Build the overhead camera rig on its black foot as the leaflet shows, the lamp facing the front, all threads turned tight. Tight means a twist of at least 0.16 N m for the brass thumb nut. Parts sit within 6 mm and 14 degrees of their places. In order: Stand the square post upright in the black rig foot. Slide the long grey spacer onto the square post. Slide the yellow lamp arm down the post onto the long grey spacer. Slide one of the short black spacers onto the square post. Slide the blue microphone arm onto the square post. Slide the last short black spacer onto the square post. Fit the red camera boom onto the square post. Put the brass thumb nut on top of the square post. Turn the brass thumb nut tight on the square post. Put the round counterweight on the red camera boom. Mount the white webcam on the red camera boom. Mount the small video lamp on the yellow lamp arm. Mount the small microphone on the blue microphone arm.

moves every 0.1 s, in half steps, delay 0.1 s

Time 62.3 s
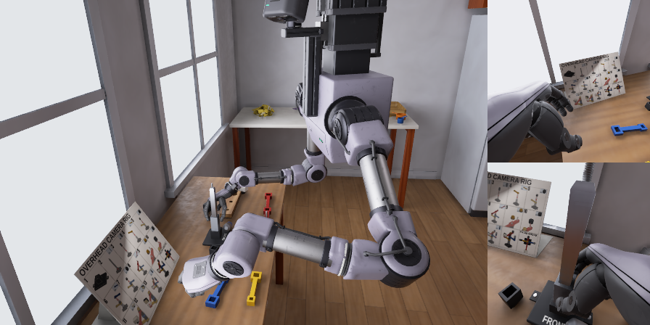C522 R456698572490589457402499521045t515517624i523577626m505577625r489540565l473538558e566650583 L465650418504588547600500490045t515483625i523423625m505423625r489460566l473462560e569614386

R498436530500490500500r500500501
R495422536498484499500
R490408542498478499500
R484402542497472500500
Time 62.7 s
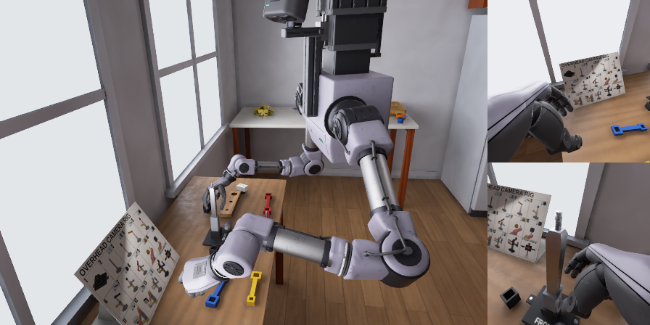C522 R456685578494590456401500513048t515516624i523578626m505579625r489540566l473538559e566647595 L465650418504588547600500490045t515483625i523423625m505423625r489460566l473462560e569614386

R483396544497468500500
R483396546497466500500
R484400542496468499500
R486410538496472499500
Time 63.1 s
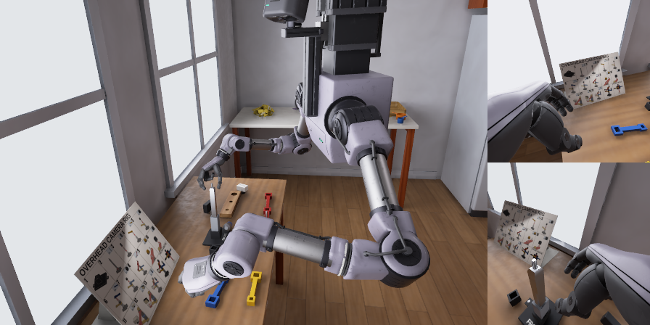C522 R453664587504589455400499490048t515516624i523578626m505579625r489540566l473538559e557633623 L465650418504588547600500490045t515483625i523423625m505423625r489460566l473462560e569614386

R489428530498478499500
R492450522498484499500
R496474510498490499500
hold
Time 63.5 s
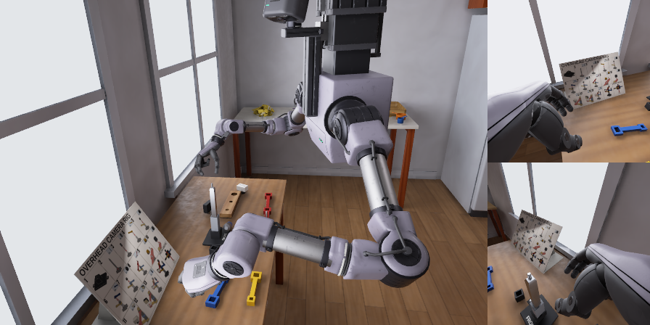C522 R451651592511588455403500476048t515516624i523578626m505579625r489540566l473538559e550615639 L465650418504588547600500490045t515483625i523423625m505423625r489460566l473462560e569614386

R499498502
hold
hold
B498497496
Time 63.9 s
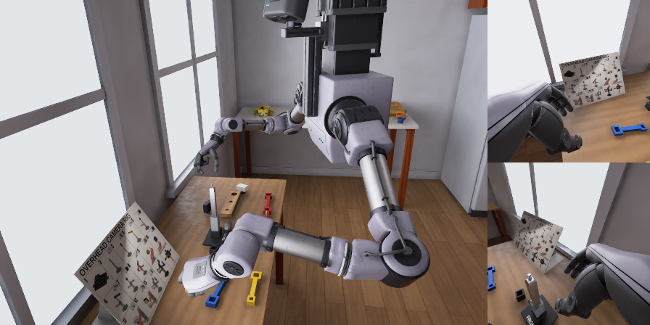C522 R451650593512588455403500475048t515516624i523578626m505579625r489540566l473538559e549614640 L465650418504588547600500490045t515483625i523423625m505423625r489460566l473462560e569614386

B491491486
B482482473
B473472459
B465464447
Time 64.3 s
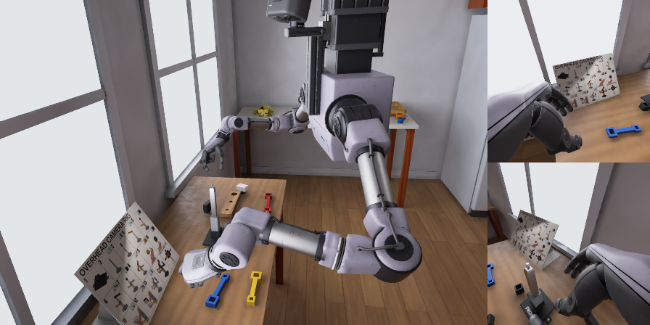C522 R459650603510588454402500480048t515516624i523578626m505579625r489540566l473538559e556614644 L464650428507588547599500485045t515483625i523423625m505423625r489460566l473462560e567614390

B458458437
B454455431
B452453427
B452454427
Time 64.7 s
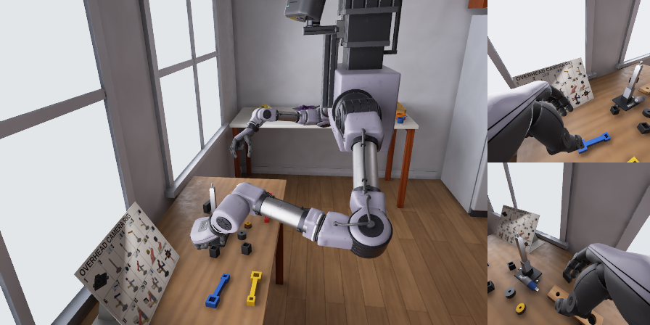C522 R494650641501588453400500498048t515516624i523578626m505579625r489540566l473538559e594614662 L467650467515588545595500467045t515483625i523423625m505423625r489460566l473462560e562614410

B453455429
B457458435
B462463443
B470470453
